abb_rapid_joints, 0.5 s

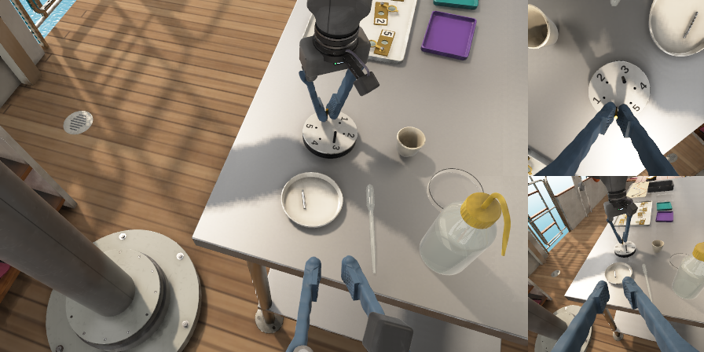R joints 61 42 -41 63 -98 110 71, 628 -238 192, 0 87 -50, 100 0 0, 22. L joints 89 15 -103 57 -111 95 -64, 665 110 45, -1 0 -100, -97 -23 1, 3. Camera 579 -375 640, -5 51 -86, 100 -1 -6
T_ROB_R: MoveAbsJ [61.5,42.4,-41.1,63.5,-98.5,110.0,70.7], vmax, fine, tool0;
T_ROB_R: g_MoveTo 22.0;
T_ROB_L: MoveAbsJ [89.4,14.8,-102.8,57.1,-111.5,94.6,-63.5], vmax, fine, tool0;
T_ROB_L: g_MoveTo 3.4;

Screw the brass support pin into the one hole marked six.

T_ROB_L: MoveAbsJ [91.9,14.0,-108.4,57.1,-105.5,91.2,-138.5], vmax, fine, tool0;
T_ROB_L: g_MoveTo 0.0;
